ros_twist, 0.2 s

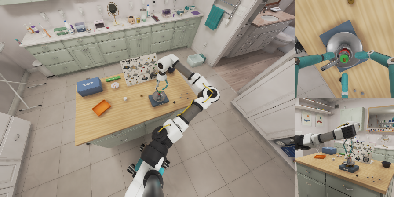R 256 -615 1088, 1 0 -100, -9 -100 0, 52, tips 0 -32 200, 28 16 199, -28 16 199. Base. Head -59 58. Camera 54 -70 1838, 27 -45 -85, -85 -52 0

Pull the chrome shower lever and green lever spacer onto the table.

twist: {linear: {x: -0.011, y: -0.003, z: -0.076}, angular: {x: 0.01, y: 0.00, z: -0.08}}
gripper: {position: 0.051}
thumb: {thumb_x: 0.000, thumb_y: 0.000, thumb_z: 0.000}
index: {index_x: 0.000, index_y: 0.000, index_z: 0.000}
middle: {middle_x: 0.000, middle_y: 0.000, middle_z: 0.000}
cmd_vel: {linear: {x: 0.000, y: 0.000}, angular: {z: 0.00}}
head: {pan: 0.00, tilt: 0.00}
